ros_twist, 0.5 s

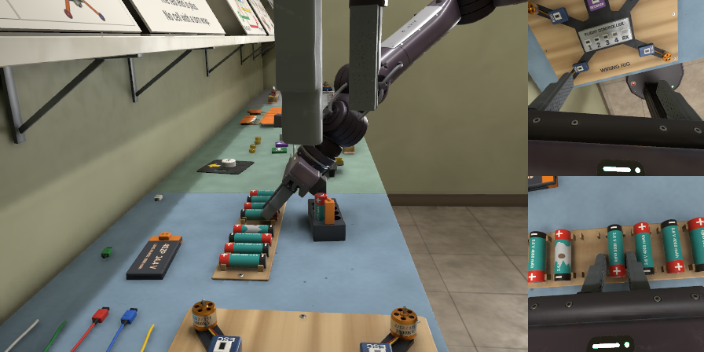R 650 -38 27, 60 22 -77, 34 -94 0, 26. L 378 389 289, 0 0 -100, 0 -100 0, 110. Base. Camera 286 672 333, 44 -85 -29, -89 -45 -4

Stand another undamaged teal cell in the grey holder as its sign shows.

right_twist: {linear: {x: 0.001, y: -0.001, z: -0.002}, angular: {x: 0.00, y: 0.00, z: 0.00}}
right_gripper: {position: 0.012}
left_twist: {linear: {x: 0.000, y: 0.000, z: 0.000}, angular: {x: 0.00, y: 0.00, z: 0.00}}
left_gripper: {position: 0.110}
cmd_vel: {linear: {x: 0.000, y: 0.000}, angular: {z: 0.000}}
